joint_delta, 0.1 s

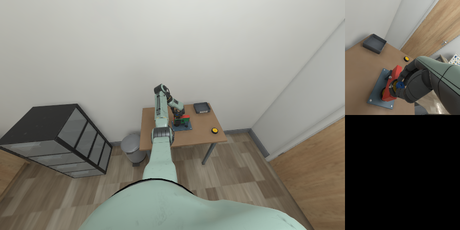R joints 21 50 52 -36 -107 91, 668 -348 170, 1 3 -100, -52 -86 -3, 18, tips 20 37 149, 31 75 150, 8 74 150, -14 49 72. Torso joints 633. Base. Head -26 48. Camera 102 -34 863, 61 -29 -74, -43 -90 0

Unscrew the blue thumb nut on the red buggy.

R502444610500539362485t501513496i498493498m500494497r500501497
